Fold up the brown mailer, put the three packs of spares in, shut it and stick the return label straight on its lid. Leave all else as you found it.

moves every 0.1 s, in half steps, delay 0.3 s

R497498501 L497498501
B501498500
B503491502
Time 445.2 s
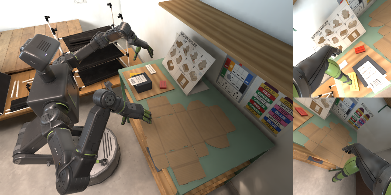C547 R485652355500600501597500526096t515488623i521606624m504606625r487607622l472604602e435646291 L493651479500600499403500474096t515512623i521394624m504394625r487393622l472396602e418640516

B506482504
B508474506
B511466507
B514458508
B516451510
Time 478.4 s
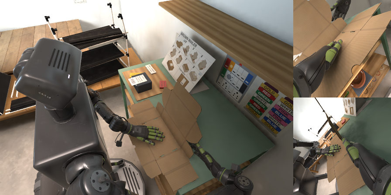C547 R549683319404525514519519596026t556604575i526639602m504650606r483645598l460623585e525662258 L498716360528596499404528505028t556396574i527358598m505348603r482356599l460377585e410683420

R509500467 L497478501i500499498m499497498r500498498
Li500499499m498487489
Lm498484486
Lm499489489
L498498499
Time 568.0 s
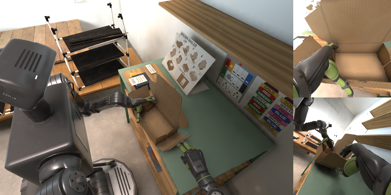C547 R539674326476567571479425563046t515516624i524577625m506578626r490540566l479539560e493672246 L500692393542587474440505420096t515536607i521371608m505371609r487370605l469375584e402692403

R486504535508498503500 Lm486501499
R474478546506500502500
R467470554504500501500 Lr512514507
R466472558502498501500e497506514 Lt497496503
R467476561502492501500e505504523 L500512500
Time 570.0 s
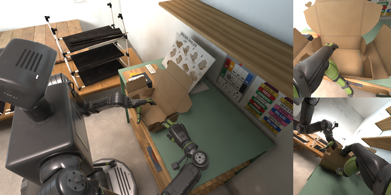C547 R524676356466570563466428561046t515516624i524577626m507577625r490540566l479539560e498675264 L499693393542587472440503420096t515535607i521371608m503370609r489372606l469375584e401693403

hold
L499496508496502513500
L499492516489504528500
L500486519485506533500e566482530
L499488521485506533500
L501488522487506534500
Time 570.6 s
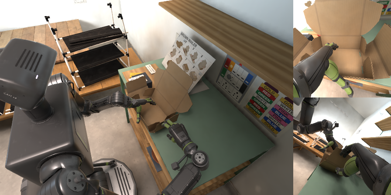C547 R524676355466570563466428561046t515516624i524577626m506577625r490540566l479539560e498675264 L499693394538588471440500420096t515535607i521371608m504371609r487370605l469375584e402692404

L502488520487508534500
L504492520487508534500e557468532
L504498520487508534500e547462541
L504510520489508532500e537462542
L503520518490508530500e529466535
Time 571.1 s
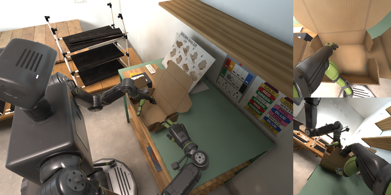C547 R525676356466570563466428561046t515516624i524577626m506577625r490540566l479539560e498675264 L499691399506589456441467426096t515535607i521371608m504371609r487370605l469375584e422685412

Rm501500500 L501526511493506521500e510476528
L499524504e494486523
L496522499e489496513
R499500504500502500500 Lm499498500
R498500518506512502500 Lm499497500
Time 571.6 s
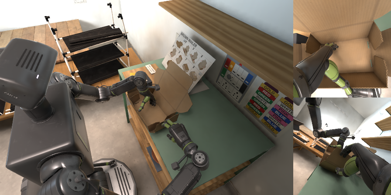C547 R524676355466570563466428561046t515516624i524577626m506577625r490540566l479539560e498675264 L499694404482584449447448433096t515535607i521371608m504372609r488371605l469375584e428677421

R496500532511522506500 Lm499496500r499497500
R492500542515524507500 Lm499495500
R489500547515518505500m499500500 Lr499496499
R482498553509504503500 Lm498494499r499496498
R479498556502492501500 Lr499496498
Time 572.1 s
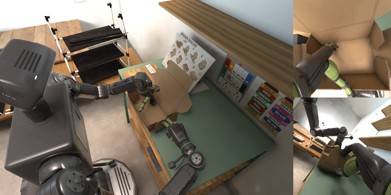C547 R524676359470567568473425561046t515516624i524577626m507577625r490540566l479539560e495678264 L499694404483586451446451432096t515535607i521371608m505374609r488373606l469375584e427677422

R477498556489484496500 Lr499495498
R479502552478482491500 Lm498494498
R484512543475482487500 Lm498493498r499495497
R487524534473484487500e535466528
R492526525472492484500 Lm498493498r499495496
